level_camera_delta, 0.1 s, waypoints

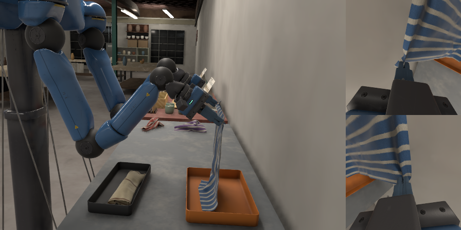R 152 222 920, 83 56 -4, 56 -83 -3, 3. L 163 201 1124, 83 56 -5, -56 83 4, 2. Base. Camera 1342, 1 22 98, 100 -4 0

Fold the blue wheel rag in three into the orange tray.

R500500499500501499503 L501501500500499501498 B500500500
